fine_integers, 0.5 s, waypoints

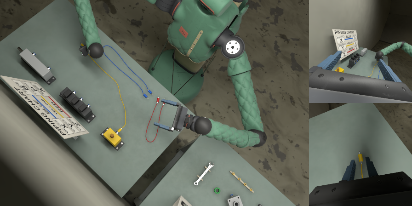R 575 -476 46, -13 -66 -74, -98 20 0, 31. L 695 171 381, 36 -93 -7, -93 -36 -3, 110. Camera 1049 240 1634, -28 -9 -95, -63 77 11
57547,-47594,4567,15842,-19446,6109,3055,69505,17057,38055,15290,-10808,14545,11000

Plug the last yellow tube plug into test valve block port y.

57316,-49518,1651,15853,-19447,6105,3055,69507,17010,38057,15281,-10794,14547,11000
